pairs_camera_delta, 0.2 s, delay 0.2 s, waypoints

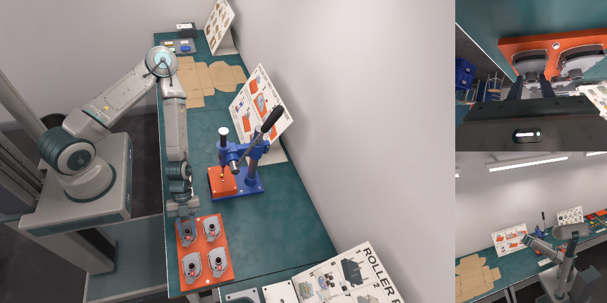R -142 283 845, 10 98 16, 98 -13 16, 34. Camera 888, 2 -64 -77

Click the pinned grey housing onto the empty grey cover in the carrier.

position x=-1 y=-17 z=-5
